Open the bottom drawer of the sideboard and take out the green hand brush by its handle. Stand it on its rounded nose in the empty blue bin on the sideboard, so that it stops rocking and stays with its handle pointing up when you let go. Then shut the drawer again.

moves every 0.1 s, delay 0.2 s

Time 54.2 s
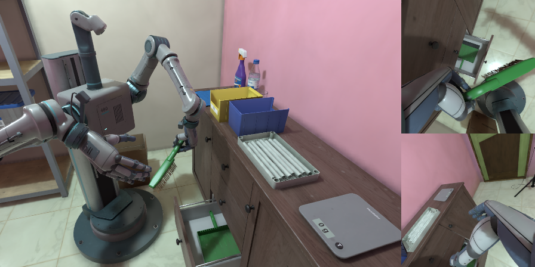C530 R461586376565549558549532419093t515490622i521603619m504605623r487605619l472601598e340595383 L478636462430566527435425512007t514467620i520439622m502451620r493471562l482470556e454545518

L507453506511515496500
L506453506511515496500t502471486e490497494
L506454506510515497500
L506454506510515496500
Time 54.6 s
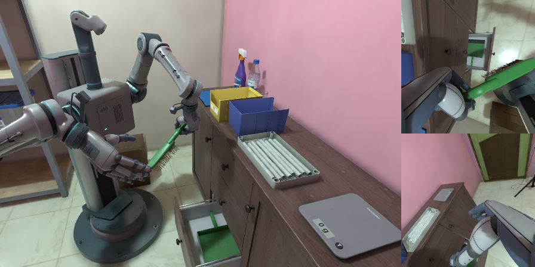C530 R461586376565549558549532419093t515490622i521603619m504605623r487605619l472601598e340595383 L481615465444564552432428516007t514467620i520439622m502451620r493471562l482470556e447542516

L506455506511514495500
L507456506510514495500
L510458506509514495500t501471487
L512459506508513493500e495499499
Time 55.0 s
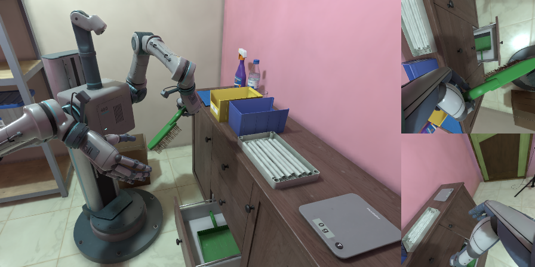C530 R461586376565549558549532419093t515490622i521603619m504605623r487605619l472601598e340595383 L484595469462558572431431520007t514467620i520439622m502451621r493471562l482470556e441541513

L513461506507513492500e497498502
L515463506506512492500e498498503
L517465505505512491500e500498504
L519467504503511489500e502497507
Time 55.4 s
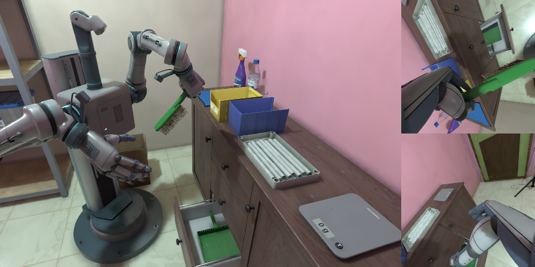C530 R461586376565549558549532419093t515490622i521603619m504605623r487605619l472601598e340595383 L490577472484552584428436526007t513467620i520439622m502451621r492471563l482470556e438540513

L520468504502511488500e503497510
L522469504501511488500
L525471503500511487500
L527473503498511486500
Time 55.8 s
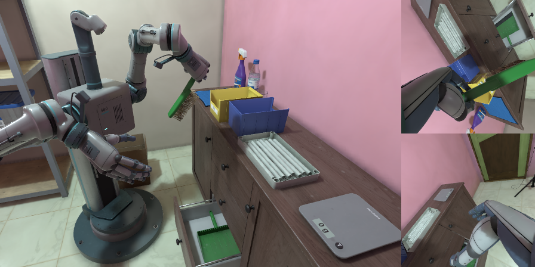C530 R461586376565549558549532419093t515490622i521603619m504605623r487605619l472601598e340595383 L499562474507548588424446536007t513467620i520439622m502451621r492471563l482470556e439539516

L528475503497511485500
L529476503496510485500t501471487i499525490
L530477502496510485500e510499518
L529479501496510485500e510500518
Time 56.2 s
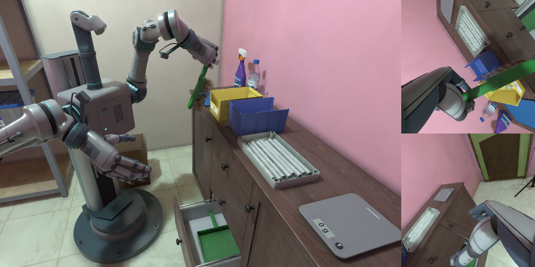C530 R461586376565549558549532419093t515490622i521603619m504605623r487605619l472601598e340595383 L511550475530546583421464549007t512467620i520440622m502451621r492471563l482470556e442538522

L526482502497509487500e508500516
L519486502498507490500t505470486m503510494e505500512
L512490501498505493500e504500509
L505496500e502500504
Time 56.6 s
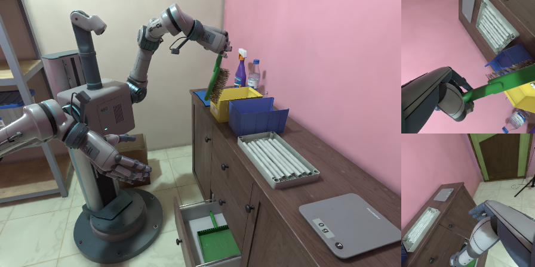C530 R461586376565549558549532419093t515490622i521603619m504605623r487605619l472601598e340595383 L524540476551542575422484561007t509468620i524442622m502450621r492471563l482470556e445538529

Lt506469486m502509495
L500500499
hold
Lt507469486m503510494
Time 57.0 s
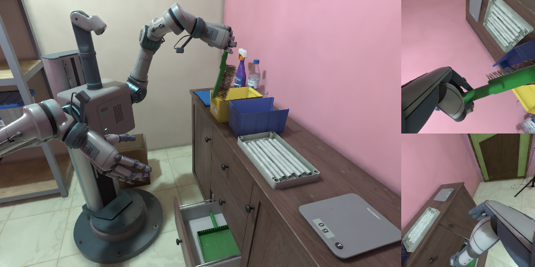C530 R461586376565549558549532419093t515490622i521603619m504605623r487605619l472601598e340595383 L528537476556540572424490565007t509468620i524443622m503450621r492471563l482470556e446538531

L503500501
L513500504499500499500
L524501506498499498500t508469485
L534501508498499497500
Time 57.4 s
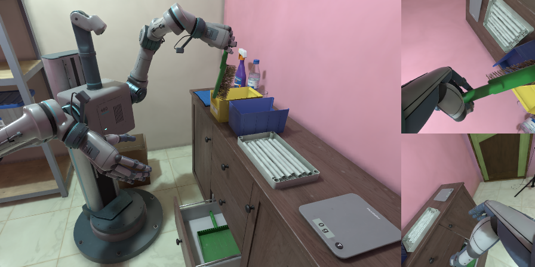C530 R461586376565549558549532419093t515490622i521603619m504605623r487605619l472601598e340595383 L528537476556540572424490565007t510468620i524443622m502450621r492471563l482470556e447538531

L541501510497500497500
L543501512496500496500
L542502512497500496500
L539505510497500496500t508469485i495523490e520513497
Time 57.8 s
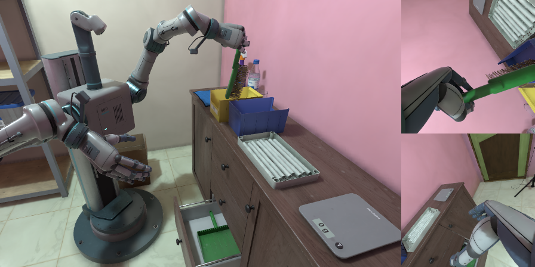C530 R461586376565549558549532419093t515490622i521603619m504605623r487605619l472601598e340595383 L542538479557541572423495564006t511468620i524443622m503450621r492471563l482470556e452541530

L532510507497500497500e517512500
L524515506498500498500
L516520504t508469486i497523491
L508525502
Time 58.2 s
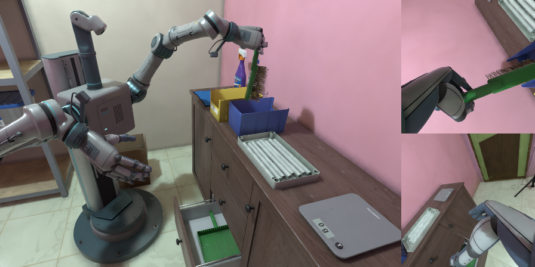C530 R461586376565549558549532419093t515490622i521603619m504605623r487605619l472601598e340595383 L559541483558541570423502563007t511468620i523442622m503450621r493471563l482470556e460546528

L505529501
L503531501
L502533501e503500510
L501533501e504501509
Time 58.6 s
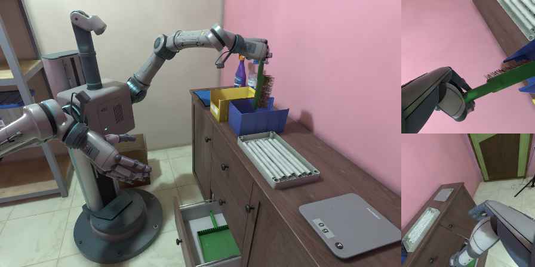C530 R461586376565549558549532419093t515490622i521603619m504605623r487605619l472601598e340595383 L564551485559541570423503563007t512468620i521441622m503451621r493471563l482470556e462547531

L501532500e503502506
L501527500
L501519500
L500509500499500500500
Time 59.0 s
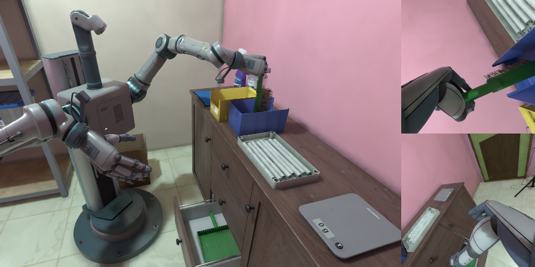C530 R461586376565549558549532419093t515490622i521603619m504605623r487605619l472601598e340595383 L565565485559541570423503563007t512468620i521441622m503451621r493471563l482470556e464548534

hold
hold
hold
hold
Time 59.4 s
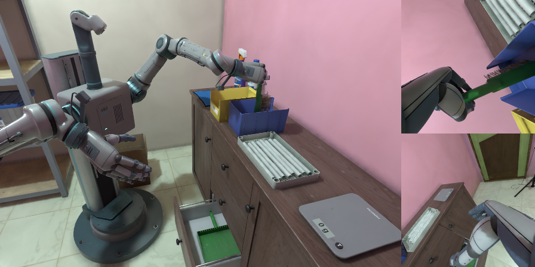C530 R461586376565549558549532419093t515490622i521603619m504605623r487605619l472601598e340595383 L565571485559541570423504563007t512468620i521441622m503451621r493471563l482470556e464548535

L499501500501500502500
L499503500501500504500
L499504499501500506500
L498504499501500506500
L498505499501500505500
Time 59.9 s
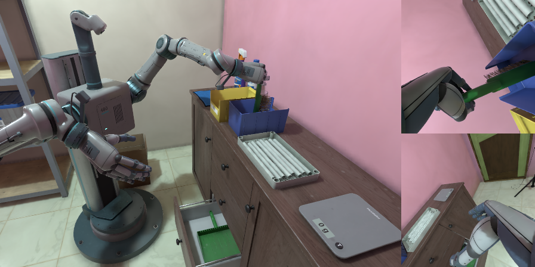C530 R461586376565549558549532419093t515490622i521603619m504605623r487605619l472601598e340595383 L565571485558542570423501563007t512468620i521441622m503451621r493471563l482470556e464548534

L499506500501500503500
L500507500501500502500
L500507500
Li498523491m502508495
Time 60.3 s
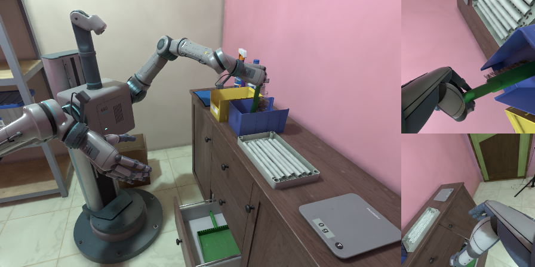C530 R461586376565549558549532419093t515490622i521603619m504605623r487605619l472601598e340595383 L565574484554545571423494563007t512468620i521441622m503451621r493471563l482470556e465549533

hold
hold
Li495524490
hold
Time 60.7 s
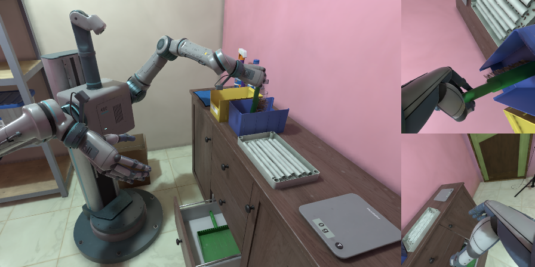C530 R461586376565549558549532419093t515490622i521603619m504605623r487605619l472601598e340595383 L564574484554545571423494563007t513468620i525441622m502451620r493471563l482470556e465549533

L501503500
L501501500t505476490i498518493
L501500500t502491498i500506499m501502499
Lt500501500i500499500m500499500
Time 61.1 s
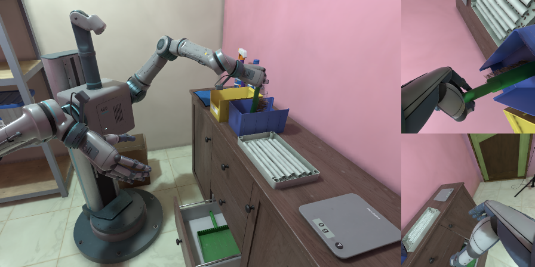C530 R461586376565549558549532419093t515490622i521603619m504605623r487605619l472601598e340595383 L564574484554545571423494563007t512468620i522441622m502451620r493471563l482470556e465549533

Lt500503500i499497501m499497500
Lt500504499i500496500m498496499
Lt502515500i500483500m498476501r499499505l500501504
Lt503520501i500484500m501473502r499500506l500499509
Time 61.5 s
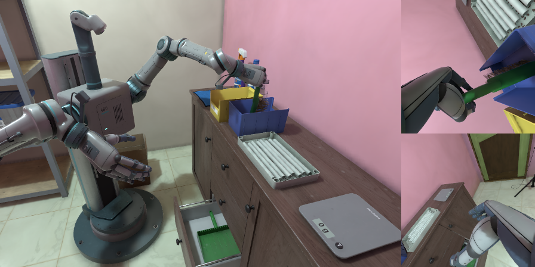C530 R461586376565549558549532419093t515490622i521603619m504605623r487605619l472601598e340595383 L564574484554545571423493563012t512471621i523439623m502449621r492471563l482470556e465549533

Lt502513501i500485499m502479502r499498511l500499506
Lt501503501i501493499m504489501l500498509
Lm504495501r500498506
Lr500499503l500499506
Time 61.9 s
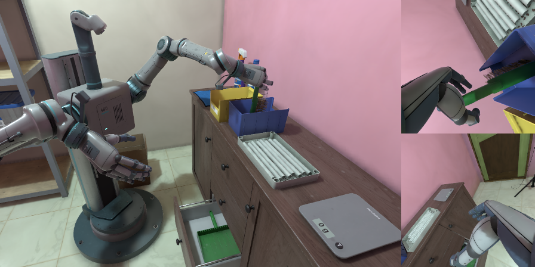C530 R461586376565549558549532419093t515490622i521603619m504605623r487605619l472601598e340595383 L564574484554545571423493563050t515489621i523422623m502424622r492471570l482469563e465549533

Lt500499500m502499500r500500502l500499502
Ll500499502
Lr500500501
hold
hold
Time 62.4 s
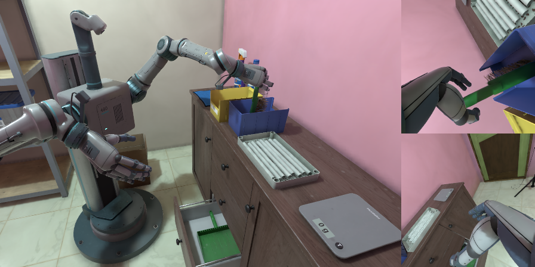C530 R461586376565549558549532419093t515490622i521603619m504605623r487605619l472601598e340595383 L564574484554545571423493563052t515486622i524419623m506419623r492469578l481468570e465549533

L495498493
L489496486
L485495480e496499490
L484495479
L483498482500500501500
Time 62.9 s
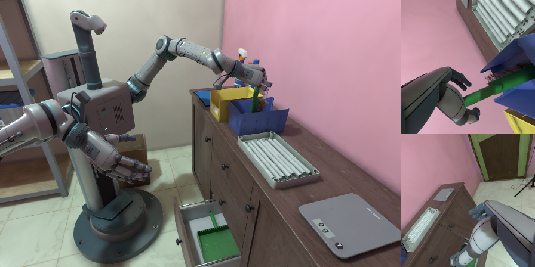C530 R461586376565549558549532419093t515490622i521603619m504605623r487605619l472601598e340595383 L561573481554545571423493563052t515486622i524419623m506419623r492469578l481468570e464549531

L480500485500500503500
L473505488501499506500
L465511491501498509500
L459516494502497512500e491494501
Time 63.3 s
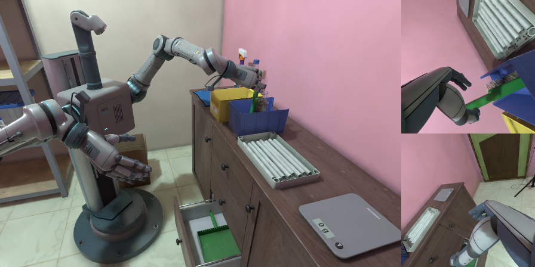C530 R461586376565549558549532419093t515490622i521603619m504605623r487605619l472601598e340595383 L553573473553547571423491563052t515486622i524419623m506419623r492469578l481468570e462548527

L455520497502497514500e492494502
L454524498502497515500e491494502
L455526498503498515500t500495500i500507500m500506500e491494502
L459529499503500514500t500488500i500513500m500512500e494495503
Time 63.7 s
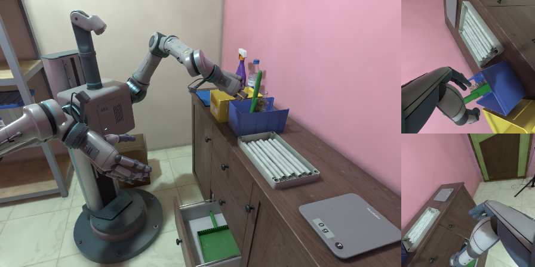C530 R461586376565549558549532419093t515490622i521603619m504605623r487605619l472601598e340595383 L534581471541553574424475560052t515486622i524419623m506419623r492469578l481468570e458544527

L461533500503502513500t500489500i500512500m500512500e496497505
L465537502504504512500i500512500m500512500e500499507
L468540503504507511500t500496500i500505500m500505500e503501507
L471544504504509510500t500495500i500504500e506503508
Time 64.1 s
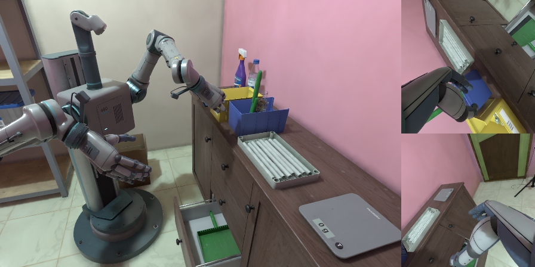C530 R461586376565549558549532419093t515490622i521603619m504605623r487605619l472601598e340595383 L516594471532556576432458560030t515476622i524431623m506431623r492469578l481468570e455542529

L474547505504510509500t501492498i499506499m500505498r500500498l501500499e510505507
L476548505504511509500t500497500i500502500m500502500r499500500l501500500e512507504
L476549505504512509500t501493498i499504499m500504499r500500499e513509502
L476549505504512509500t502482494i499509498m500508497r500501496l501501498e514511500
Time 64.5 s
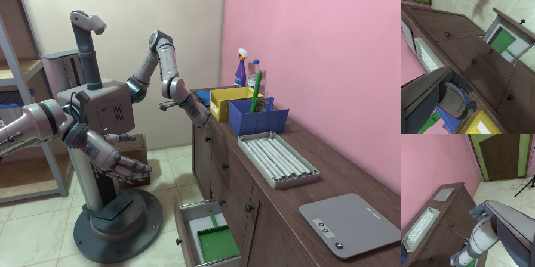C530 R461586376565549558549532419093t515490622i521603619m504605623r487605619l472601598e340595383 L504614473535556575448445565017t515469621i524438623m506437622r492469578l482468570e457543532

L476549505504512509500t500497499i500501500m500501500r500500499l500500501e516512497
L477548505504511508500t500492497i500503499m500504498r500501497l501500498e516514494
L476548505504511508500t498510504i501493501m500495502r500500502l500499502e516516492
L476548505504512509500
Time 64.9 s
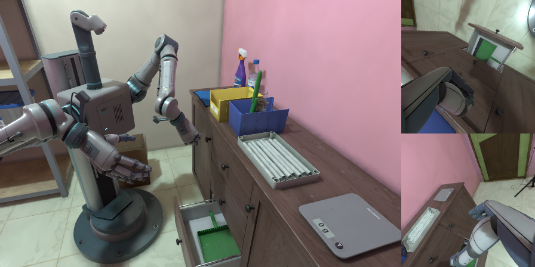C530 R461586376565549558549532419093t515490622i521603619m504605623r487605619l472601598e340595383 L494635475542555572468435569002t516460619i523443622m506441621r491469576l482468569e463548532

L476549505504512509500
L476549506504512508500i500498501e516521485
L477548506504512508500e516524484
L477548506504512509500e515527482
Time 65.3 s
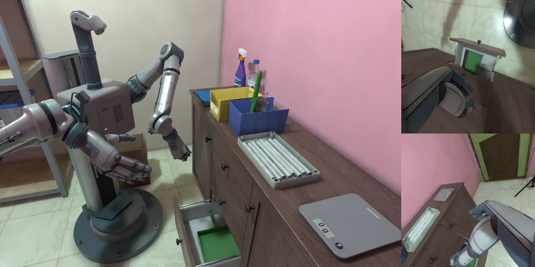C530 R461586376565549558549532419093t515490622i521603619m504605623r487605619l472601598e340595383 L484657477547556568488427568015t515467622i524437622m506438622r491469578l482468570e469555526

L477548506504512509500e513529481
L477548505504512508500e511531479
L478549504503511506500e509534477
L481549502501509505500e507535478
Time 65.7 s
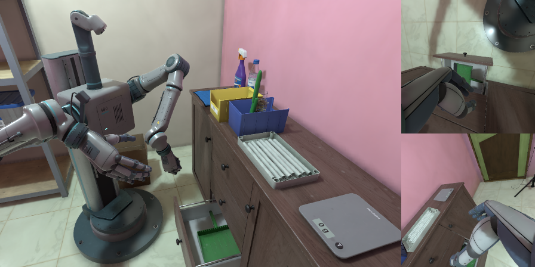C530 R461586376565549558549532419093t515490622i521603619m504605623r487605619l472601598e340595383 L474678479552557563510422562016t515468622i524437623m506437623r491469578l482468570e476566518

L483549501500508504500e505536479
L484550500498506502500e501538477
L486551499497505500500e499541478
L488551497496504499500e497543481
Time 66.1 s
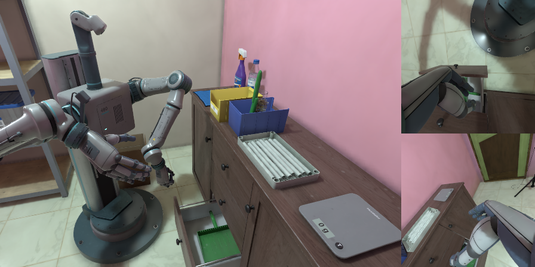C530 R461586376565549558549532419093t515490622i521603619m504605623r487605619l472601598e340595383 L466700480557559557523422558016t515468622i524437623m506437623r491469578l482468570e479581508

L490551496494503498500e494544483
Re500500500 L491552495493501496500e492546486
L493552493492500495500e489550489
L494553493491500494500e486551492
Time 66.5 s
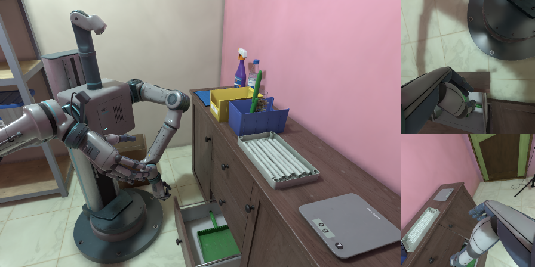C530 R461586376565549558549532419093t515490622i521603619m504605623r487605619l472601598e340595383 L461723478561561551523425562016t515468622i524437623m506437623r491469578l482468570e477600499

L495551493491500494500e484548495
L498543495493500495500e485541499
L505531497494500496500
L512519501
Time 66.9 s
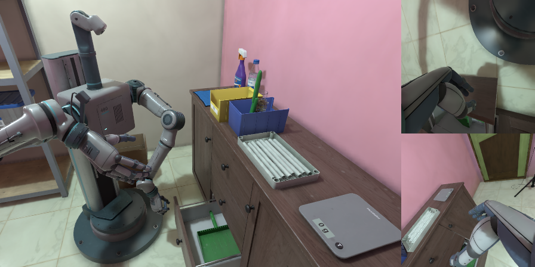C530 R461586376565549558549532419093t515490622i521603619m504605623r487605619l472601598e340595383 L458746475566561544517431570016t515468622i524437623m506437623r491469578l482468570e470622495

L517509504
L522502506499500500500
L526500507
L532500509
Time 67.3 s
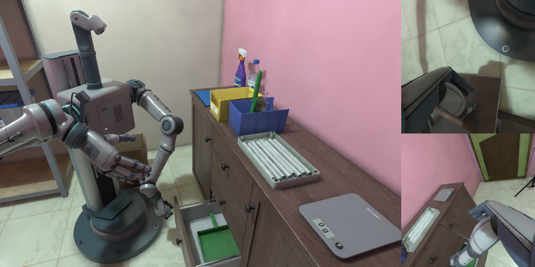C530 R461586376565549558549532419093t515490622i521603619m504605623r487605619l472601598e340595383 L464753476568561542515433573016t515468622i524437623m506437623r491469578l482468570e468630496

L545501513
L559501517t493509503
L562501517t491511504m499500501
L560501517t490513504
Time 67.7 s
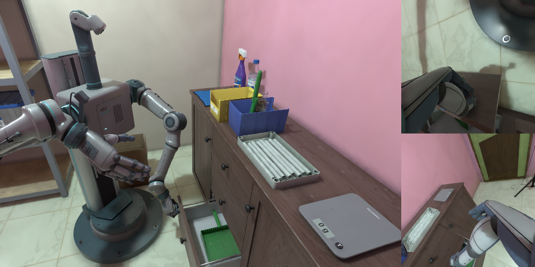C530 R461586376565549558549532419093t515490622i521603619m504605623r487605619l472601598e340595383 L475753479567562541516434574008t521460619i524437623m507437622r491469578l482468570e473627499

L559501517t489514504
L560501517t488515504
L558501517t487516504m500499502
L554500516t487518504
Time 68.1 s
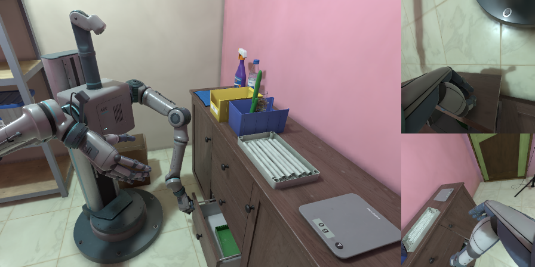C530 R461586376565549558549532419093t515490622i521603619m504605623r487605619l472601598e340595383 L496753484567562541516434574009t520461620i524437623m506438622r491469578l482468570e478624505

L548500514t486519504
L539500511t485520504
L532500509t484521504m500499500
L528499508t484522504m500500499
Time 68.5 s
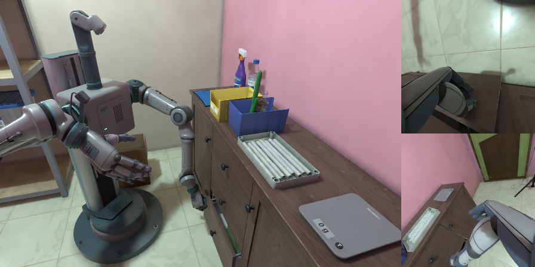C530 R461586376565549558549532419093t515490622i521603619m504605623r487605619l472601598e340595383 L513753489567562541516434574010t519462620i524437623m506437624r491469578l482468570e480624510

L526499507t484523503
L522498506t484523503
Lt484524503
Lt484524503
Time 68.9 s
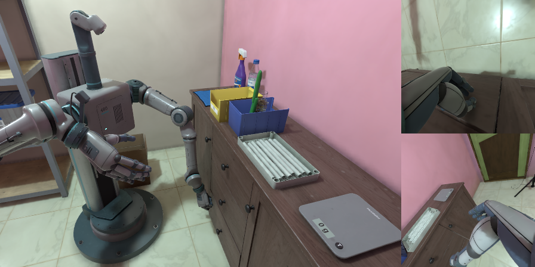C530 R461586376565549558549532419093t515490622i521603619m504605623r487605619l472601598e340595383 L520754491567562541516434574012t517464621i524437623m506437623r491469578l482468570e480624511

L512498503t483525503
L511497503t483532501i500495500m500495500
L504493501t483547497i500483500m500483500
L495487498t484563491i500473499m500474500
L487483496t488567485i500471497m500466500
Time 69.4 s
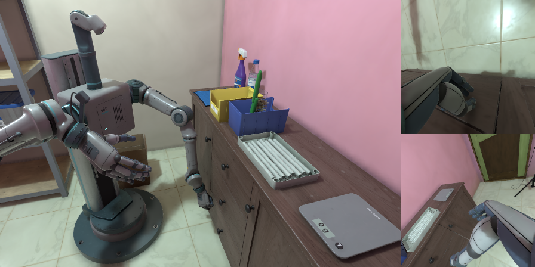C530 R461586376565549558549532419093t515490622i521603619m504605623r487605619l472601598e340595383 L520754491567562541516434574013t516464621i524436623m506436623r491469578l482468570e480625511

L483482496t488556480i500476495m500474499
L479483494t492530484
L473485492t507493504i500493498
L472484491t512482510
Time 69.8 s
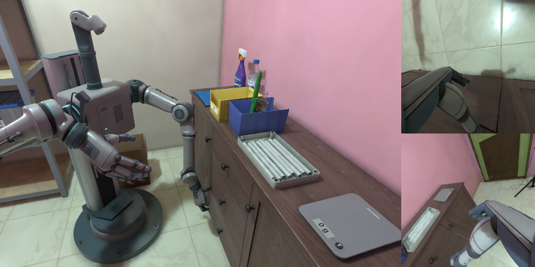C530 R461586376565549558549532419093t515490622i521603619m504605623r487605619l472601598e340595383 L513748490568561541514434574093t504529613i524403621m506400624r491469578l482468570e482619511

R500500500 L473484492t511482508
L477487494t506487504
L481490495
L489494497
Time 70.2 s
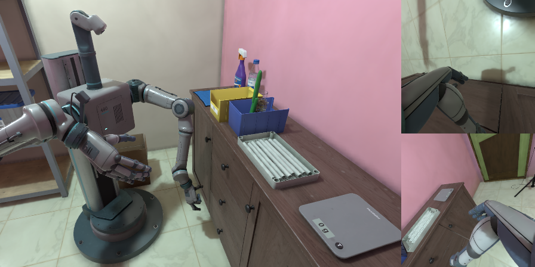C530 R461586376565549558549532419093t515490622i521603619m504605623r487605619l472601598e340595383 L502741486568561541515434574093t513516620i524397619m506395623r491469578l482468570e482612508

hold
hold
hold
L500500500
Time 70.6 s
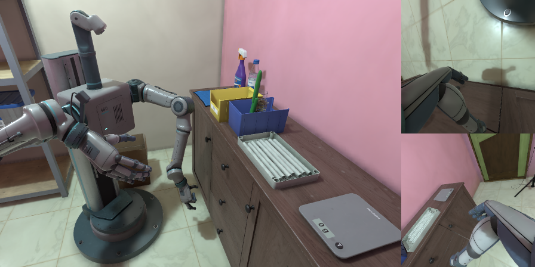C530 R461586376565549558549532419093t515490622i521603619m504605623r487605619l472601598e340595383 L496738485568561541515434573093t515510622i524397619m506395623r491469578l482468570e482610507

hold
hold
hold
hold
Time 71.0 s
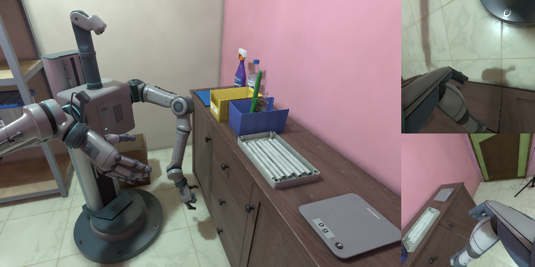C530 R461586376565549558549532419093t515490622i521603619m504605623r487605619l472601598e340595383 L496738485568561541515434573093t515510622i524397619m506395623r491469578l482468570e482610507

hold
hold
hold
hold
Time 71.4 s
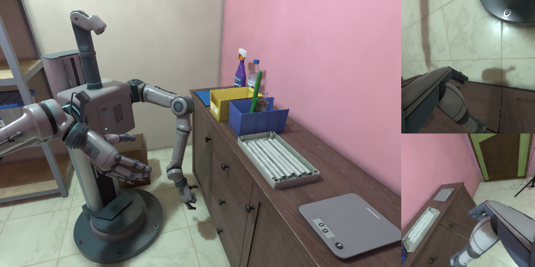C530 R461586376565549558549532419093t515490622i521603619m504605623r487605619l472601598e340595383 L496738485568561541515434573093t515510622i524397619m506395623r491469578l482468570e482610507

done
